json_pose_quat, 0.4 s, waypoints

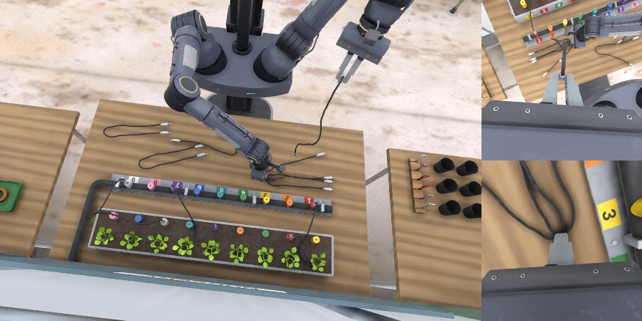R 519 152 819, 7 23 -97, 96 -27 0, 0. L 384 292 1326, 33 -16 -93, -43 -90 0, 11. Base. Camera 891 38 1957, -35 1 -94, -10 99 5
{"right": {"position": [0.519, 0.152, 0.819], "rotation": [0.073, -0.792, -0.598, -0.098], "gripper": 0.000}, "left": {"position": [0.384, 0.292, 1.326], "rotation": [0.040, 0.958, -0.216, 0.183], "gripper": 0.011}, "base": [0.000, 0.000, 0.000]}

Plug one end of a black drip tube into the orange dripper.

{"right": {"position": [0.519, 0.152, 0.818], "rotation": [0.072, -0.792, -0.598, -0.097]}, "left": {"position": [0.385, 0.292, 1.326], "gripper": 0.000}}
